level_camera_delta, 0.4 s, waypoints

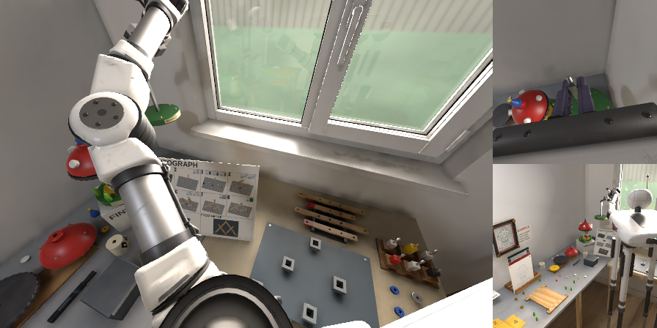R -352 109 622, -76 58 28, 36 1 93, 10. Base. Head -15 43. Camera 1416, 0 68 73, 100 0 0

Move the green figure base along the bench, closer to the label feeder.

R503492497500500501490 B491500500
